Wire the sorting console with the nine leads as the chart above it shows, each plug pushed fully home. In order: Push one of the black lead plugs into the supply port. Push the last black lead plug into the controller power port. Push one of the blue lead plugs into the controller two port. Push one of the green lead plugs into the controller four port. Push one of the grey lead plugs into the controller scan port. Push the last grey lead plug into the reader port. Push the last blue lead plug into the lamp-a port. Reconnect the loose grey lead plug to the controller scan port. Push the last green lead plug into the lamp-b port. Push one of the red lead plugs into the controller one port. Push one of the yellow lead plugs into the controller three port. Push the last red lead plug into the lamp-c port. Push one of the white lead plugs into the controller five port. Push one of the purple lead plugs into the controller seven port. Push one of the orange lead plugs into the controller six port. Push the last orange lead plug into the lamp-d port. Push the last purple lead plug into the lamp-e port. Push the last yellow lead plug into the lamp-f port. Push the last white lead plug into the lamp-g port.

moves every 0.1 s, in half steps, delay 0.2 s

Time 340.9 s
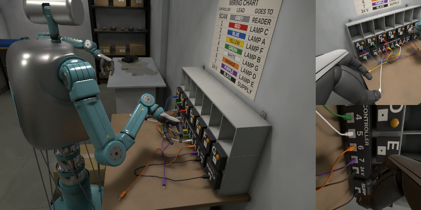C527 R522638428519572433597498526014t515526624i515568625m507543575e456627395 L424601552511586450401508492016t515475624i516432625m506457574e323556580

R408542421501546502500e400508497
R406542422501544502500
R403538423501540502500
R401532425500534500500
R405528430500530500500e406470470
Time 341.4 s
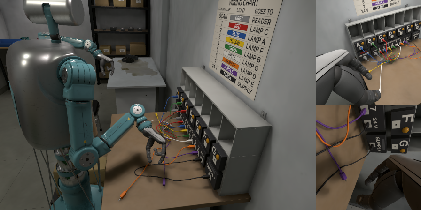C527 R498649407487574434598499480014t515526624i515568625m507543575e429632398 L424601552511586450401508492016t515475624i516432625m506457574e323557580

R411526435500528500500e413466474
R425528445500524500500e429468482
R442532458500518500500
R467534477501510502500
R489532491
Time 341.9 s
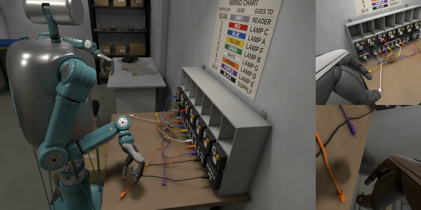C527 R474656389470575441589499454014t515526624i515568625m507543575e405625390 L424601552511586450401508492016t515475624i516432625m506457574e323556580

R500520500
R501508502500500500500
hold
hold
hold
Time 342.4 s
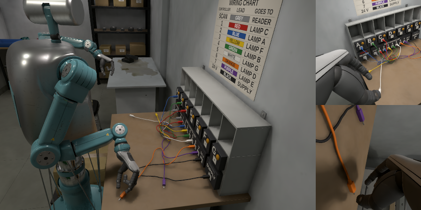C527 R470662386467575442587500450014t515526624i515568625m507543575e401623391 L424601552511586450401508492016t515475624i516432625m506457574e323556580

R502518499
R502534499500498500500
R502538499
R501530497500498500500
R501516497
hold
